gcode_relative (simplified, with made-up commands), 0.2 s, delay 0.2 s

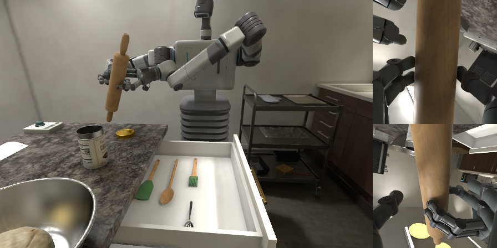R 419 -405 370, 88 41 -25, -47 83 -28, 87, tips 0 -53 146, 12 52 147, -12 52 147. L 475 -362 389, 54 -83 -14, 70 54 -47, 49, tips 0 35 145, 12 -32 146, -12 -31 146. Camera 1236 -2 493, -93 -10 -35, -10 100 -1

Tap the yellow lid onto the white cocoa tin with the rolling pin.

T1 G91 G1 X14.4 Y10.8 Z-22.9 A-4.2 B10.4 C0.9 S104.3
T2 G91 G1 X19.6 Y33.8 Z29.0 A2.1 B-2.4 C3.5 S34.0
